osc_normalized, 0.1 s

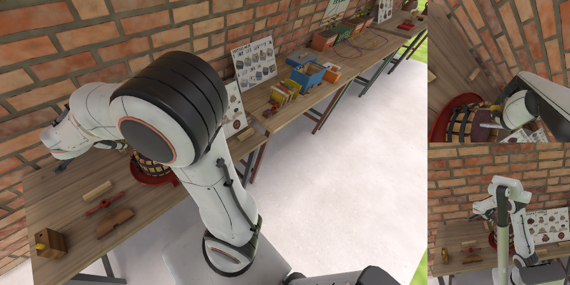R 604 114 286, 4 -47 -88, 100 -1 5, 1, tips 22 51 176, 24 82 178, 9 64 89, -15 61 79, -31 59 72. Base. Camera 1 110 862, 50 -39 -77, -62 -79 0

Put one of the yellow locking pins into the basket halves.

[0.000, 0.000, -0.015, 0.000, 0.000, 0.000, 1.00, 0.000, 0.000, 0.000, 0.000, 0.000, 0.000, 0.000, 0.000, 0.000, 0.000, 0.000, 0.000, 0.000, 0.000, 0.000, 0.000, 0.000, 0.000]
